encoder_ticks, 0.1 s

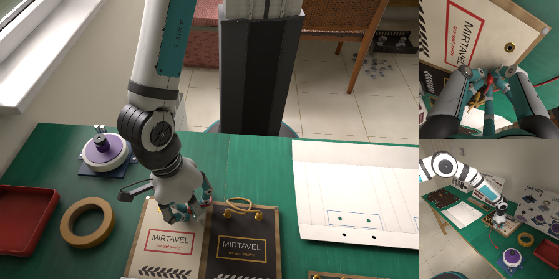R joints 30 74 69 -162 -41 -6, 621 -261 36, 7 20 -98, -79 61 7, 23, tips 0 -19 147, 19 -6 146, 12 16 147, -11 16 147, -18 -6 147. Torso joints 854. Base. Camera 929 -217 615, -66 1 -76, 5 100 -3
2387,2888,2834,207,1582,1977,23,0,-19,147,19,-6,146,12,16,147,-11,16,147,-18,-6,147,854,0,0,2048

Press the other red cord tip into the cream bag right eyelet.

2396,2845,2880,227,1586,1957,31,0,-24,147,28,-9,148,14,19,147,-14,19,147,-22,-7,147,854,0,0,2048
